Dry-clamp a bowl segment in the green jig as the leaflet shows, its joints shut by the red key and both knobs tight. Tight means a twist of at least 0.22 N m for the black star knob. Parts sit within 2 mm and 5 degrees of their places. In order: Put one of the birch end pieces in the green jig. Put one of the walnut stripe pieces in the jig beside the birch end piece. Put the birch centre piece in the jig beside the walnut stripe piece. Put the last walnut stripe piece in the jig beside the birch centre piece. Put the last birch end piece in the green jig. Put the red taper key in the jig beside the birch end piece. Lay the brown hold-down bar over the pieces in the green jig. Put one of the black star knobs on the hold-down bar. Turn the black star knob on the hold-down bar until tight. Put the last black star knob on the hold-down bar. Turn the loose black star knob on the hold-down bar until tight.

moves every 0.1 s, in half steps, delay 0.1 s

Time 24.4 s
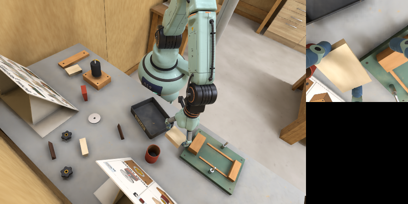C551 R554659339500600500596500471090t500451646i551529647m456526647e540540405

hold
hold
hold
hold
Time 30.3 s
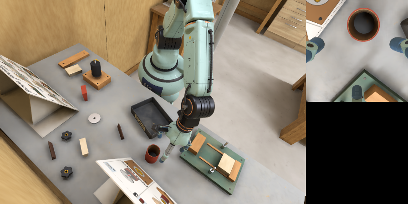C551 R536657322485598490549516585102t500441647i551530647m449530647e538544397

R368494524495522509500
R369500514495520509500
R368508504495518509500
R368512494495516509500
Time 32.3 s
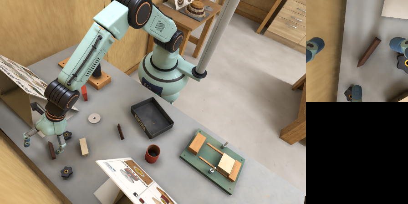C551 R423667325462590479578544544102t500441647i551530647m449529647e494563394

R495518495
R491536489
R486548486
R482548486
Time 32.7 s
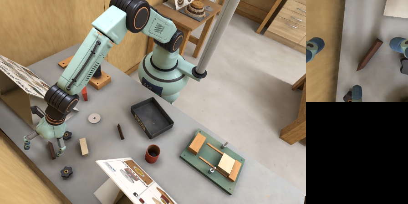C551 R422671324462590479578544544102t500441647i551530647m449529647e492566393

R485542492
R489530493
R494514497
R498504498
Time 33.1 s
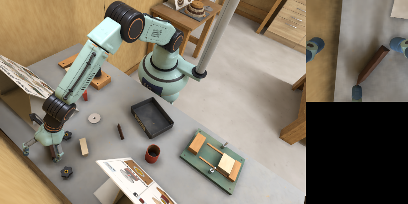C551 R419680322462590479578544544102t500441647i551530647m449529647e489574389

hold
hold
Ri491495500m509495500
Ri489494500m511494500
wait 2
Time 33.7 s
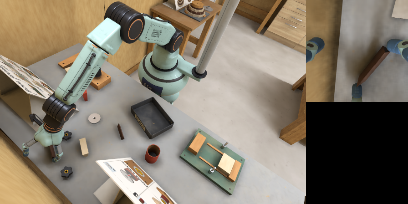C551 R419680322462590479578544544091t500441647i544525647m456525647e489574389

Ri493497500m506497499
Ri490496499m509496498
Ri488495498m511497498
Ri486496498m513498498
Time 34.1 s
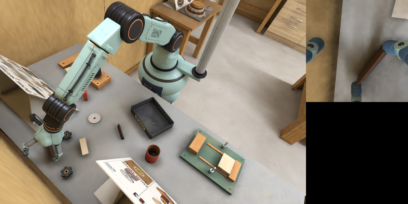C551 R419680322462590479578544544089t500441647i543524647m457523647e489574389

Ri484497498m514499498
Ri483498498m517500498
hold
hold
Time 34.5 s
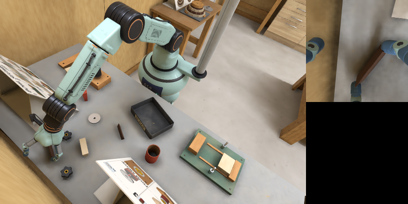C551 R419680322462590479578544544088t500441647i543522646m457523646e489574389

R508478501500502500500
R523456503500504498500
R553446508500510496500
R586450514501516494500
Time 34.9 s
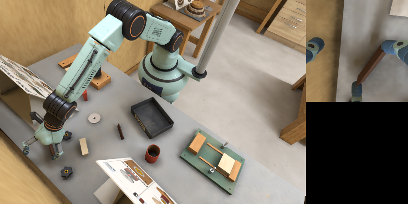C551 R421675322462590479579544543088t500441647i543522646m458524646e491570390

R611458515501520494500
R623470517501522494500
R631476517503524494500
R633478514503524494500
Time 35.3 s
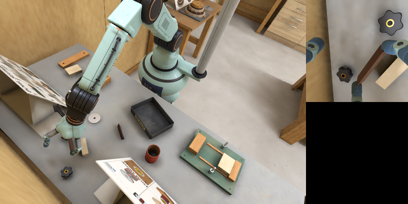C551 R443666325462591484586541531088t500441647i543522646m458524646e503557394

R631478515503524494500
R633476514501526494500
R630476511501526494500
R634476506503526494500
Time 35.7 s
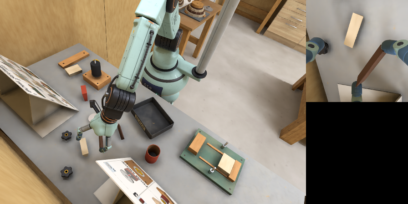C551 R472661329463593492591538515088t500441647i543522646m458524646e517548397

R633478502503526496500
R633482502502526496500
R633488498502524496500
R632492496504526498500
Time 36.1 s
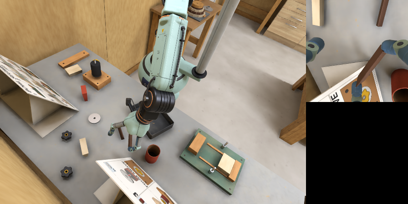C551 R504655330465594500593535495088t500441647i543522646m458524646e532544398

R634496492504526500500
R636500490504526500500
R636504490504526500500
R634506490502524502500
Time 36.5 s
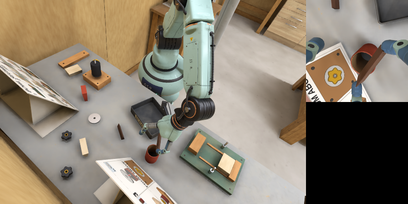C551 R530654329465593507591536479088t500441647i543522646m458524646e540546394

R636506490502524502500
R634508490504526502500
R632508490504526503500
R630508492502524504500
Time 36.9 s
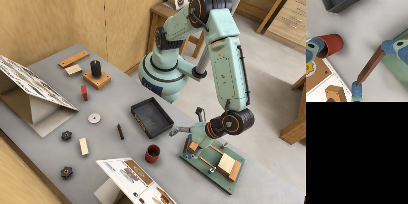C551 R559655327465592516585539463088t500441647i543522646m458524646e554554387

R622510493502522504500
R606510493502520504500
R588514493502516504500
R572516495500512502500
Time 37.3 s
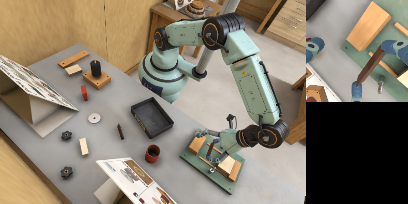C551 R585657325464590524576543450088t500441647i543522646m458524646e569567381

R550518498500508500500
R530520498500506500500
R514514498
hold
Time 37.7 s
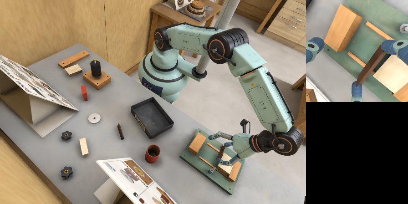C551 R597661325465590527571544445088t500441647i543522646m458524646e576576378

R500500500
hold
R500502500
R502514500
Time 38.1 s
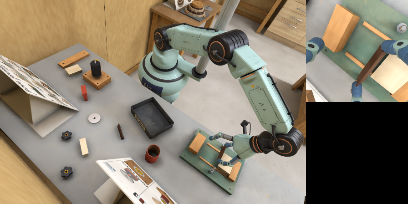C551 R597661324465590527571544445088t500441647i543522646m458524646e577577378

R502528500498502498500
R502536498
R503538496498502498500
R505536495
